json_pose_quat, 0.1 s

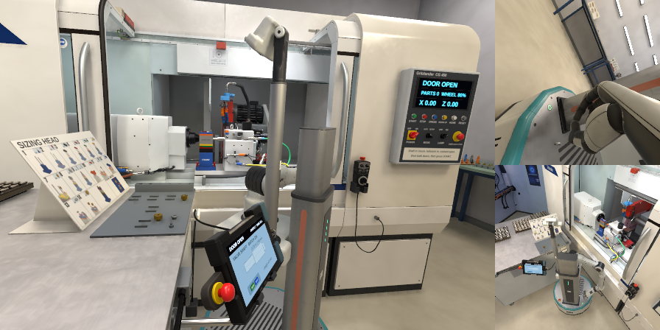R -127 -201 361, 16 48 -87, -72 66 23, 0, tips 26 56 162, 28 75 161, 9 62 97, -14 59 86, -30 57 78. Base. Camera -393 911 1273, 49 -85 -20, -86 -51 4
{"arm": {"position": [-0.127, -0.201, 0.361], "rotation": [0.169, -0.362, 0.895, 0.198], "gripper": 0.000, "thumb": [0.026, 0.056, 0.162], "index": [0.028, 0.075, 0.161], "middle": [0.009, 0.062, 0.097], "ring": [-0.014, 0.059, 0.086], "little": [-0.030, 0.057, 0.078]}, "base": [0.000, 0.000, 0.000]}

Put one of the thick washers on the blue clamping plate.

{"arm": {"position": [-0.125, -0.199, 0.359], "rotation": [0.169, -0.367, 0.893, 0.196], "thumb": [0.028, 0.055, 0.163], "index": [0.029, 0.071, 0.161], "ring": [-0.014, 0.058, 0.087]}}
